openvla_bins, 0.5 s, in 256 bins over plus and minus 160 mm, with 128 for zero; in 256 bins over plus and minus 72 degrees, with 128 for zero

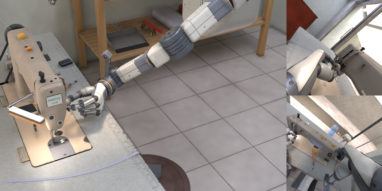R -240 -320 1318, 1 82 57, -90 26 -36, 96, tips 15 -12 123, 21 106 124, 4 106 125, -13 107 122, -28 104 102. L -222 27 1195, -89 27 -36, -45 -43 78, 7, tips 20 -32 124, 15 -63 125, 7 -45 62, -10 -43 56, -22 -42 50. Camera 1559, -1 -82 -57

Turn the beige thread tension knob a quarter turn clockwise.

128 128 128 128 128 128 255 128 128 128 128 128 128 128 128 128 128 128 128 128 128 128 128 128 128 126 128 127 40 129 161 140 123 96 141 128 128 129 128 128 128 128 128 128
